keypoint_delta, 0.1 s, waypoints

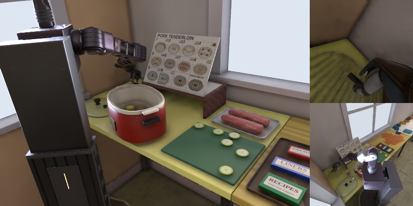R -180 566 1562, 0 100 0, 59 0 80, 16, tips 13 20 105, 13 60 105, 5 37 62, -8 34 56, -17 33 50. Base. Camera 628, -3 43 90, 100 8 0

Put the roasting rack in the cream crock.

R501510500502500504497500496t500501500i500498500m500500501r500501500l500500500 B500500500
